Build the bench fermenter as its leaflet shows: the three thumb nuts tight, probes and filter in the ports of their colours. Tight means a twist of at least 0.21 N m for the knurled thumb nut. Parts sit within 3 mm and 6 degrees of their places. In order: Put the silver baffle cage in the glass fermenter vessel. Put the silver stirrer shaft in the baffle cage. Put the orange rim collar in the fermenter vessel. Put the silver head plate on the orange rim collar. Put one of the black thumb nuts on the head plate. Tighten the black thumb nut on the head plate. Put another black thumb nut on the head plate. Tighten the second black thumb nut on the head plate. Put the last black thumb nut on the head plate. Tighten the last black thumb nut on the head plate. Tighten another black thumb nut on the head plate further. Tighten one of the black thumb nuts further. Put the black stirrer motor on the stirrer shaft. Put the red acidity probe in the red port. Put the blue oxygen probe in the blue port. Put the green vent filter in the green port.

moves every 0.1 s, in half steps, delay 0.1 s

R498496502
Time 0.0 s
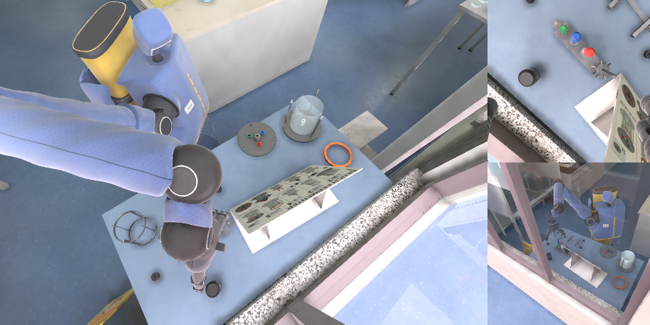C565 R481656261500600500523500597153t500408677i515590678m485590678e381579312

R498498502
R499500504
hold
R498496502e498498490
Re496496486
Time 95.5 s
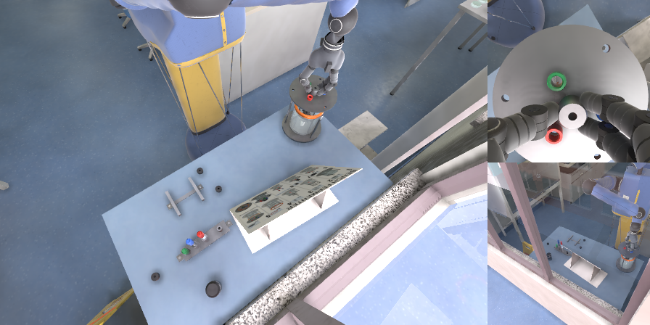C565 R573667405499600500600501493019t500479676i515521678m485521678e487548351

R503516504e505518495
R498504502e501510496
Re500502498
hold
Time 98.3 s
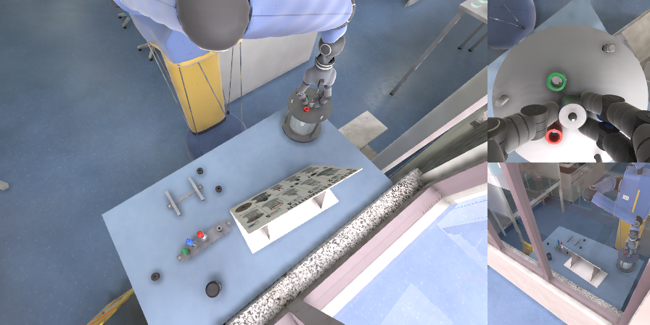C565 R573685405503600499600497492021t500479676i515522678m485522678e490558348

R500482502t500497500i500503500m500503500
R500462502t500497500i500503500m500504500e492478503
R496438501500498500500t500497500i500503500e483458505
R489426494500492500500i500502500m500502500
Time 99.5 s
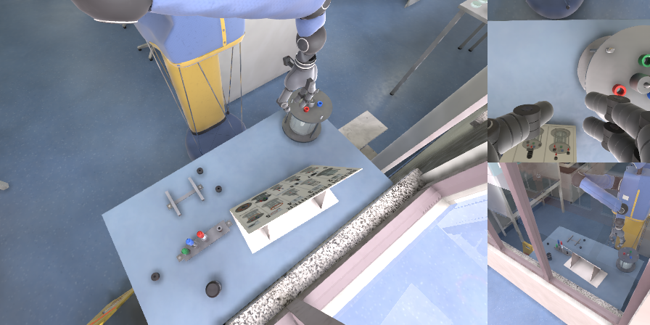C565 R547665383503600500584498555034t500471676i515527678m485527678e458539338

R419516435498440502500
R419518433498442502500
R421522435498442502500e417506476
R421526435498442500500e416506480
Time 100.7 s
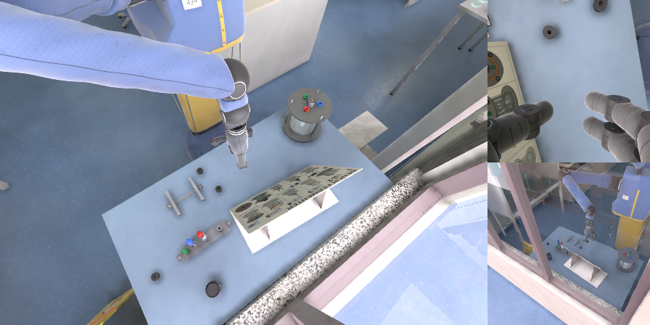C565 R495687340501600501470500596034t500471676i515527678m485527678e403549324

R435560447498452500500e431570486
R440564452496456501500e435578488
R454564465496464501500e452574489
R468560475498476500500e471554492
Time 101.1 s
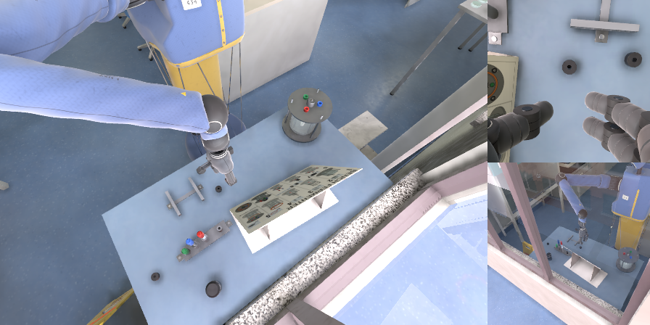C565 R481701329500600501439500580034t500471676i515527678m485527678e387564320

R484548486498486500500e487536494
R493534497498494500500e489540494
R498516500
hold
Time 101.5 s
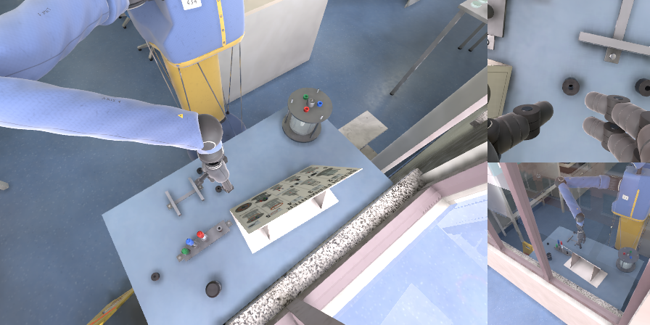C565 R478711326500600500432500574034t500471676i515527678m485527678e383574319

R501498504
hold
hold
hold
hold
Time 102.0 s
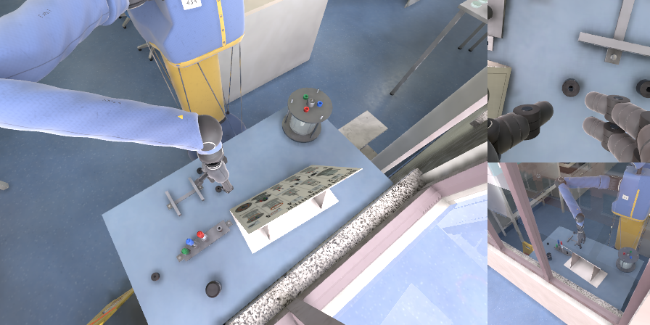C565 R478711326500600500432500574034t500471676i515527678m485527678e383575318

R502496502
hold
R501496504
hold
hold
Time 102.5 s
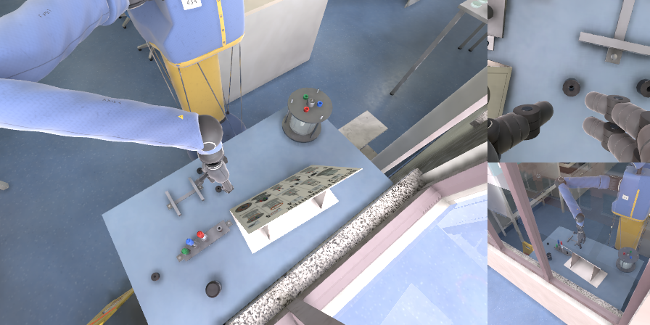C565 R478711326500600500432500574034t500471676i515527678m485527678e383575318

R496514499
R493534495
R491550493e487558494
R491554495e483568495
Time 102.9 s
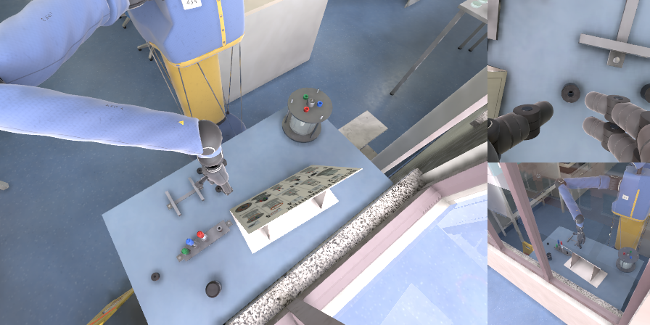C565 R477716325500600500432500574034t500471676i515527678m485527678e383577318

R492550499
R498534500
R503516504
hold
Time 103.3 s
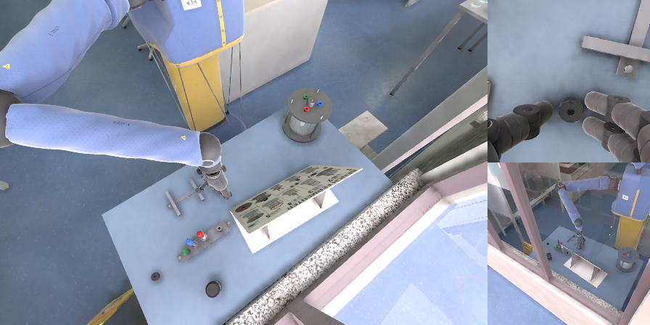C565 R476726324500600500432500574034t500471676i515527678m485527678e382588317

hold
hold
hold
hold
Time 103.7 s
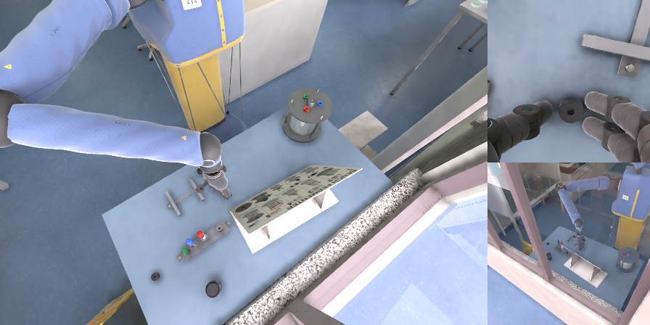C565 R476726324500600500432500574034t500471676i515527678m485527678e382588317

R500498500t500504500i500495500m500495500
R498500500
Rt500504500i500495500
Rt500504500i500495500m500495500
Rt500504500i500495500m500495500
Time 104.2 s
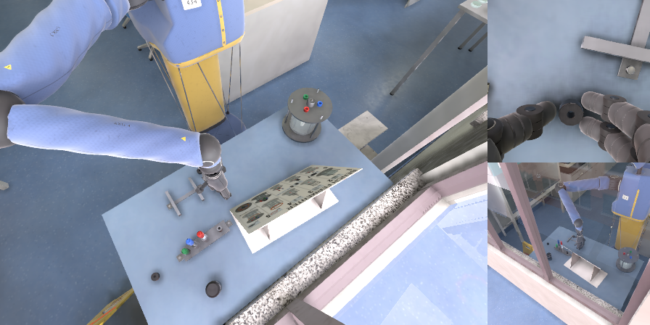C565 R475726324500600500432500574025t500475676i515522678m485523678e382588317

Rt500504500i500495500m500495500
Rt500499500i500495500m500499500
Ri500495500
Rt500504499i500498499m500496499
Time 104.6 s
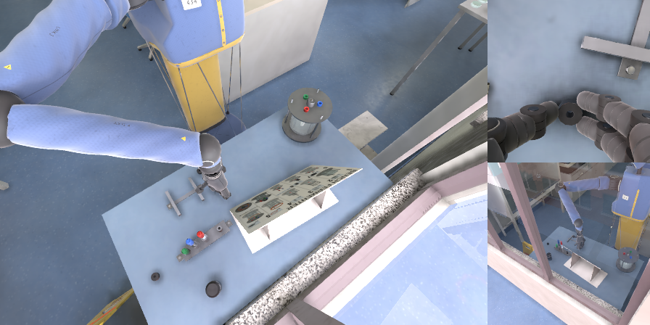C565 R475726324500600500432500574019t500477677i515518678m485520678e382588317

R502494502t500513496i500494497m500491497
R502478502
R503458506500496500500t500512496i500492497m500491497
R514432514500488500500t500512495i500491496m500490496
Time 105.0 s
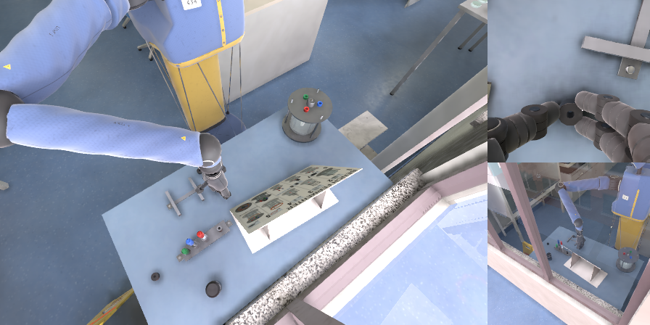C565 R476725324500600500432500574015t500480676i515517678m485518678e382588317

R532414521500476500500i500490496e519452503
R552410533500464502500t500513495i500489496m500490496e542444500
R565416541500454502500t500514494i500488495m500489496e559444499
R572424546500446502500t500516493i500487494m500488495
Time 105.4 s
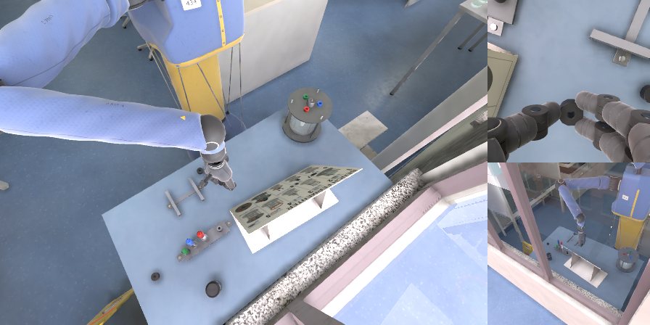C565 R482709327500600500421500561014t500480676i515516677m485517677e385578318

R574430549500442500500i500486495
R579434553500440500500m500488496
R579436553500440500500e582454508
R583440554500438500500e585454511
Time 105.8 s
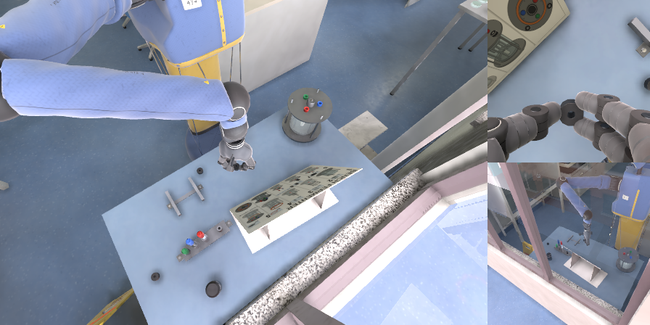C565 R498694337500600500403500524013t500481675i515516677m485516677e401567318

R585444554500436500500e585458513
R585448556502436500500e583464516
R587450555502436500500e584462520
R585454556500434500500e589464525
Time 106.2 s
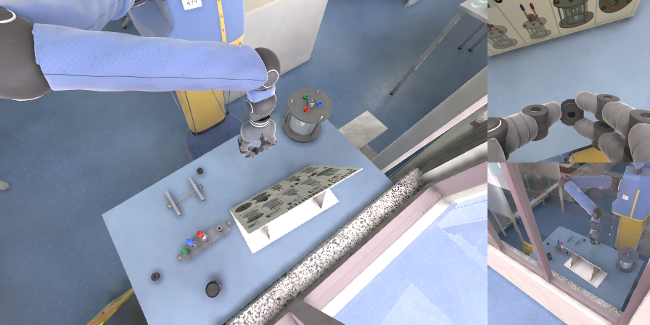C565 R516682348500600500403500476013t500481675i515517678m485516677e420556321

R588456557500434500500e589464529
R590458559500434498500e588464533
R590462559500432498500
R592464559500430500500
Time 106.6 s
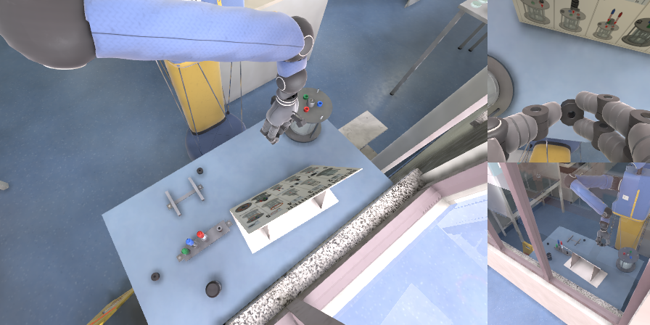C565 R535673360499600500426500433013t500481675i515517678m485515677e441547328

R592468559500430500500
R592474559500430498500
R592480559500430498500
R594490560500430500500i500485494m500491497e592482557
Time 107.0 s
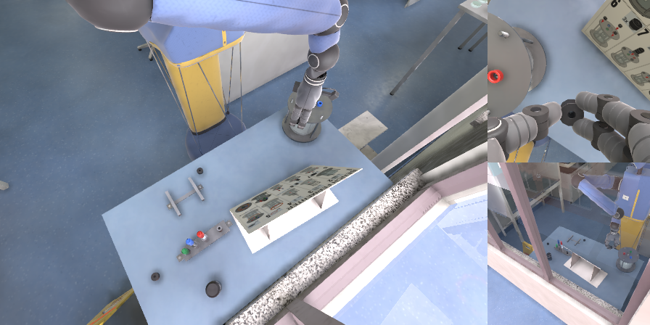C565 R555666372499600500469500405012t500481675i515517678m485515677e461541338

R592502561500432500500e592488559
R577520551500442498500e578504547
R559534540502454498500
R532538523502472498500
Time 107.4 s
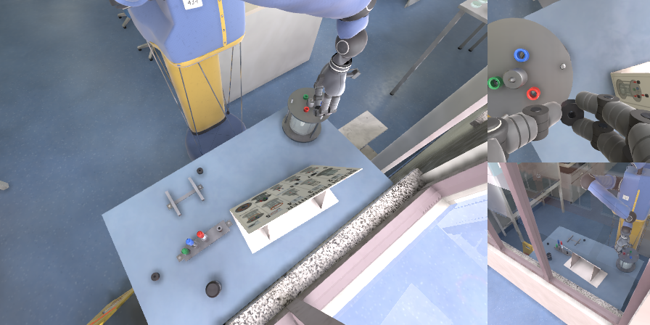C565 R574667384499600500518500402012t500481675i515517678m485514677e480538351

R514532510500488498500
R503516504
R499504504t500513495i500486494m500494497
Rt500509497i500489496m500497499
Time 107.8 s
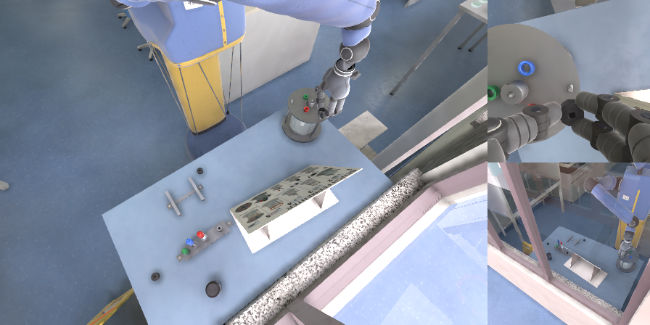C565 R579674386499600500531500405012t500481675i515517678m485514677e486542353

hold
R503500504500498500500
R509506507500490500500t500510496i500489495
R516512510500480500500
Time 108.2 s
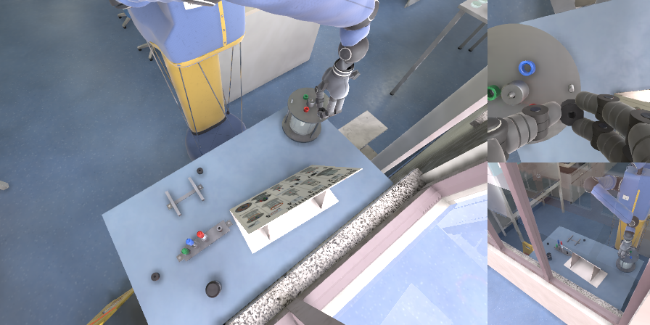C565 R579674387500600500533500405013t500481675i515517678m485515677e487542353

R518518511500476500500
R516522510500478500500
R509522507500486500500
R503520504
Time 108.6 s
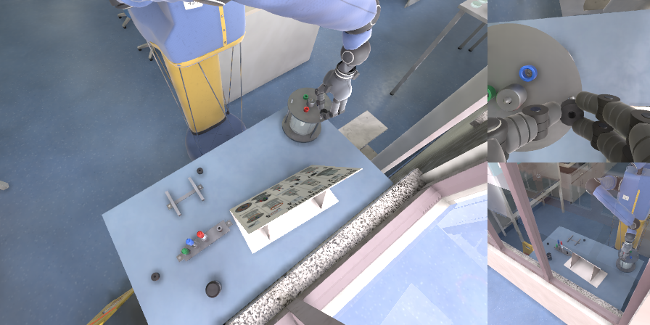C565 R583679388499600500547501412013t500481675i515517677m485515677e491544355

R500518502
R499518504500502498500t500511496i500488495m500494498
R501510504500512498500t500513495i500487495m500492497
R500502502500524500500t500515494i500485494m500490496
